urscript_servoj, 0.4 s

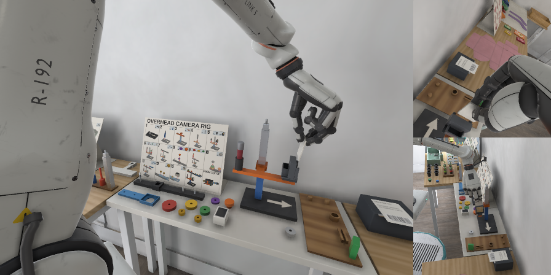R joints 1 9 96 -54 71 67, 654 -99 316, 11 10 -99, 32 -94 -6, 0, tips 21 56 176, 34 75 178, 9 76 178, -15 61 80, -31 59 72. Torso joints 472. Camera 74 -211 481, 72 62 -31, 65 -76 1
servoj([0.0098, 0.1579, 1.6693, -0.9373, 1.2457, 1.1669])
rq_move(255)
set_thumb([0.021, 0.056, 0.176])
set_index([0.034, 0.075, 0.178])
set_middle([0.009, 0.076, 0.178])
set_ring([-0.015, 0.061, 0.080])
set_little([-0.031, 0.059, 0.072])
set_torso([0.472])

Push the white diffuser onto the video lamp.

servoj([-0.0173, 0.1667, 1.6884, -1.0033, 1.2489, 1.2633])
set_thumb([0.023, 0.075, 0.169])
set_index([0.031, 0.065, 0.174])
set_middle([0.008, 0.067, 0.174])
set_ring([-0.015, 0.061, 0.079])
